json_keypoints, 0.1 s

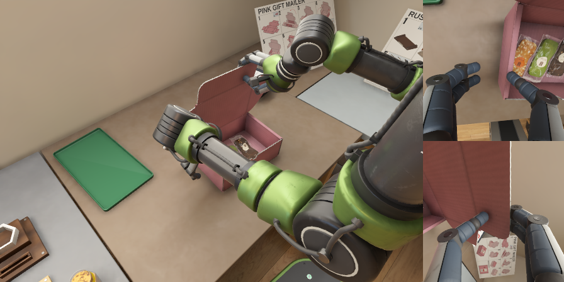R 540 -25 267, 90 -1 -43, 43 0 90, 16, tips 0 -17 145, 12 16 147, -12 16 147. L 466 173 89, 14 -8 -99, -1 -100 8, 42, tips 0 30 146, 12 -29 146, -12 -29 147. Base. Camera 69 459 692, 55 -43 -72, -61 -79 1
{"right": {"points": [432.1, -23.8, 318.7, 532.9, -24.6, 251.1, 548.1, -24.6, 283.3], "thumb": [0.0, -16.8, 145.3], "index": [11.5, 15.6, 146.9], "middle": [-11.5, 16.3, 146.9]}, "left": {"points": [449.3, 182.9, 207.7, 466.1, 142.4, 91.8, 466.6, 204.3, 86.9], "thumb": [0.0, 30.2, 145.8], "index": [11.5, -29.2, 146.3], "middle": [-11.5, -28.7, 146.9]}, "base": [0.0, 0.0, 0.000]}

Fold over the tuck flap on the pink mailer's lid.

{"right": {"points": [410.2, -24.4, 279.3, 523.9, -25.1, 237.1, 531.2, -24.8, 271.7], "thumb": [0.0, -16.4, 145.5], "index": [11.5, 13.2, 145.9], "middle": [-11.5, 14.4, 145.9]}, "left": {"points": [449.0, 182.2, 204.9, 465.6, 143.3, 88.5, 466.0, 204.5, 84.2], "thumb": [0.0, 29.2, 146.0], "index": [11.5, -29.3, 146.3], "middle": [-11.5, -28.9, 146.8]}}
